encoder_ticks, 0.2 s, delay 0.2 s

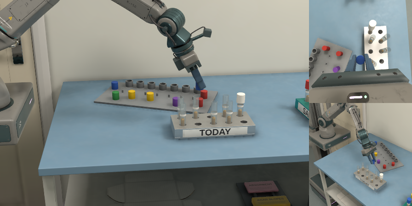R joints -14 45 -31 81 43 39 -38, 750 -48 985, 43 4 -90, 7 -100 -1, 25. Torso joints 532. Base. Camera 501 -1449 1492, 7 92 -38, 100 -8 -1
1894,2563,1693,2965,2541,2497,1616,25,532,0,0,2048

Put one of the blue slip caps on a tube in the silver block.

2019,2691,1691,2695,2542,2631,1637,22,533,0,0,2048
